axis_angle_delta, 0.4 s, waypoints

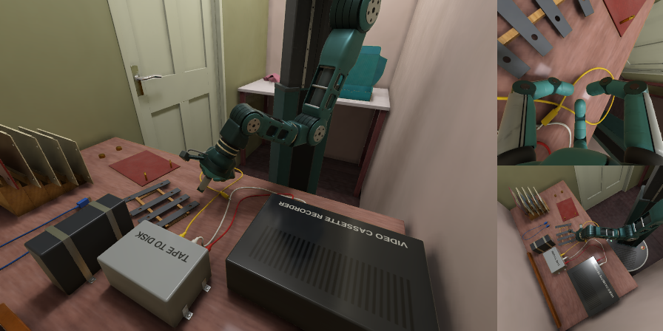R 133 -448 40, -53 -24 -81, -72 63 29, 23, tips 0 -20 136, 17 10 137, -17 10 136. Base. Camera 716 -497 438, -82 25 -52, 29 96 1

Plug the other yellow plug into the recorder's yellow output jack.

position: -2.6 -1.3 -2.8; rotation: 0.93 0.36 0.01 0.5; gripper: 2.2; thumb: 0.0 0.0 0.0; index: 0.0 0.0 -0.1; middle: 0.0 0.0 0.0
base: 0.0 0.0 0.0
